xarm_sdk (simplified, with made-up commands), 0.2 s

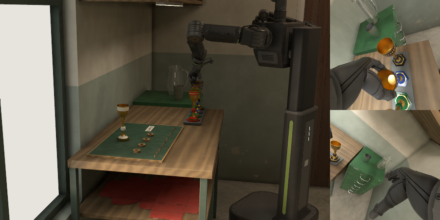R 441 -340 1185, 0 0 -100, 97 26 0, 81, tips 13 -10 103, 18 89 104, 3 90 105, -11 90 102, -24 88 86. L 486 137 942, -32 14 -94, -86 36 35, 51, tips 13 -7 105, 20 -71 105, 5 -71 105, -8 -34 50, -18 -33 45. Base. Camera -1011 2184 1394, 63 -74 -23, -76 -65 1
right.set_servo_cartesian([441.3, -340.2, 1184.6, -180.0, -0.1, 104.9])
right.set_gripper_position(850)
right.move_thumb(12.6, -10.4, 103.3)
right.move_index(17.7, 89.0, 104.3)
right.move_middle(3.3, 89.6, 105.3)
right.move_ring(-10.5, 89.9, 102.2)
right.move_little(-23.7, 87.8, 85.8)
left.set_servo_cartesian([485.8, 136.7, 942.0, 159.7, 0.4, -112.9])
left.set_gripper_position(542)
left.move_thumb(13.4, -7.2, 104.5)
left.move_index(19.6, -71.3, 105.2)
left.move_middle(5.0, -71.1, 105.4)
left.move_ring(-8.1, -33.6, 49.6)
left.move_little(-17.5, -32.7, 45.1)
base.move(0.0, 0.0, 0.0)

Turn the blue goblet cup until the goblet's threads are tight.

right.set_servo_cartesian([441.2, -340.2, 1184.4, -179.9, -0.1, 104.9])
right.move_thumb(12.5, -10.3, 103.3)
left.set_servo_cartesian([486.9, 137.5, 941.5, 160.0, -0.2, -152.9])
left.set_gripper_position(386)
left.move_thumb(12.4, -14.2, 104.5)
left.move_index(19.6, -67.4, 105.3)
left.move_middle(5.0, -65.1, 104.4)
left.move_ring(-8.2, -34.5, 48.9)
left.move_little(-17.5, -33.7, 44.6)
base.move(-0.1, 0.1, 0.0)
